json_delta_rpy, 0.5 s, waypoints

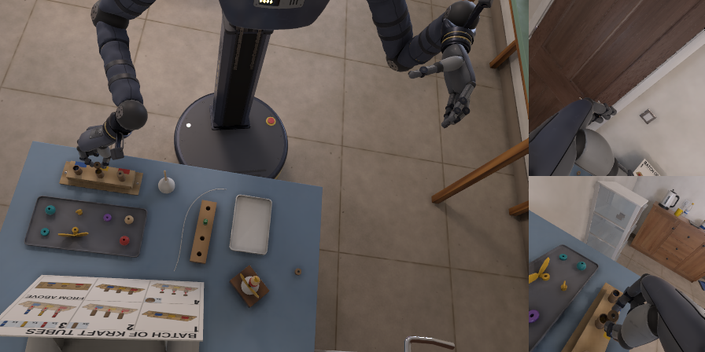R 358 -478 85, 22 -5 -97, -17 -98 1, 6, tips 16 31 124, 15 61 125, 6 44 66, -10 42 59, -21 41 53. L 456 249 536, 48 -87 -12, -87 -49 5, 96, tips 15 12 123, 21 -106 124, 4 -106 125, -13 -107 122, -28 -104 102. Camera 849 -274 1194, -35 21 -92, 14 98 17

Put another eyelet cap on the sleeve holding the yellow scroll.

{"right": {"position": {"x": 9.9, "y": -1.5, "z": -10.0}, "rotation": {"roll": 0.3, "pitch": 0.0, "yaw": 0.0}, "grip": 0.00, "thumb": {"thumb_x": 0.1, "thumb_y": 4.6, "thumb_z": -1.1}, "index": {"index_x": 0.1, "index_y": -4.7, "index_z": -1.3}, "middle": {"middle_x": -0.1, "middle_y": 0.1, "middle_z": 0.3}, "ring": {"ring_x": -0.1, "ring_y": 0.0, "ring_z": 0.1}, "little": {"little_x": 0.3, "little_y": 0.0, "little_z": 0.0}}, "left": {"position": {"x": 0.5, "y": 0.2, "z": -1.2}}}
